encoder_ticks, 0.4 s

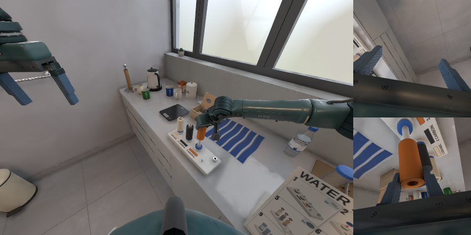R joints 93 40 -104 103 -116 59 -122, 551 -135 206, 48 13 -86, -25 97 1, 41. L joints 143 61 -113 103 -61 108 -138, 379 316 461, 0 0 -100, 0 100 0, 110. Torso joints 467. Base. Camera 116 -1 607, 79 -1 -62, -1 -100 0
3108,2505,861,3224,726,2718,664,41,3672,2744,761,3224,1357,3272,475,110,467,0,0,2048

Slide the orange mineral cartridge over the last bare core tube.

3035,2490,835,3194,635,2665,703,30,3672,2745,761,3225,1357,3273,475,110,467,0,0,2048
